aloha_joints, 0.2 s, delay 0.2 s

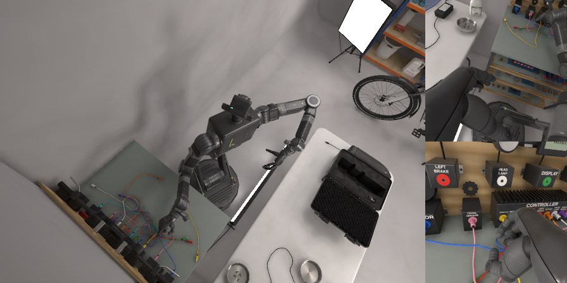R joints -7 14 43 113 -15 -66 73, 307 -636 96, 52 -29 -81, -18 -96 23, 10, tips 17 29 107, 18 64 108, 7 44 74, -10 41 65, -21 39 59. L joints -54 108 47 133 132 -45 16, 235 135 258, -63 -41 -66, -71 65 27, 96, tips 15 12 123, 21 -106 124, 4 -106 125, -13 -107 122, -28 -104 102. Torso joints 395. Base. Camera 539 -696 1720, -35 35 -87, 53 84 13
[-0.944, 1.892, 0.822, 2.326, 2.306, -0.779, 0.273, 1.00, 0.015, 0.012, 0.123, 0.021, -0.106, 0.124, 0.004, -0.106, 0.125, -0.013, -0.107, 0.122, -0.028, -0.104, 0.102, -0.126, 0.253, 0.743, 1.978, -0.265, -1.155, 1.279, 0.10, 0.017, 0.029, 0.107, 0.018, 0.064, 0.108, 0.007, 0.044, 0.074, -0.010, 0.041, 0.065, -0.021, 0.039, 0.059, 0.395, 0.000, 0.000, 0.000]

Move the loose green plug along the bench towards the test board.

[-0.943, 1.892, 0.822, 2.327, 2.306, -0.779, 0.273, 1.00, 0.015, 0.012, 0.123, 0.021, -0.106, 0.124, 0.004, -0.106, 0.125, -0.013, -0.107, 0.122, -0.028, -0.104, 0.102, -0.352, 0.432, 0.791, 1.950, 0.344, -0.979, 0.999, 0.10, 0.018, 0.029, 0.106, 0.018, 0.065, 0.108, 0.007, 0.044, 0.075, -0.010, 0.041, 0.066, -0.021, 0.040, 0.059, 0.395, 0.000, 0.000, 0.000]
